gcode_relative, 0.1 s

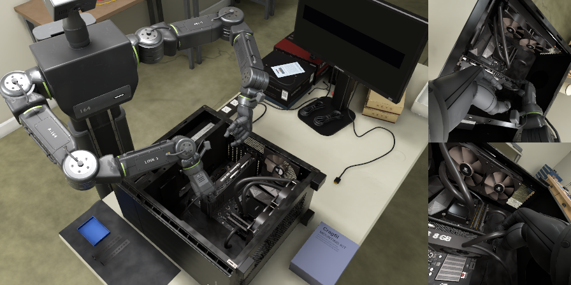R 497 165 168, -5 15 -99, 100 -3 -5, 4, tips 9 29 105, 20 44 106, 7 48 107, -9 36 47, -18 36 43. L 441 285 315, 11 -94 -31, -29 -33 90, 18, tips 13 -18 104, 13 -61 105, 6 -37 62, -9 -34 55, -18 -33 50. Base. Camera 1099 -192 1169, -58 36 -73, 55 83 -2

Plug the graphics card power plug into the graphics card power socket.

T1 G91 G1 X0.0 Y0.0 Z0.0 A0.0 B0.0 C0.0 S0.0
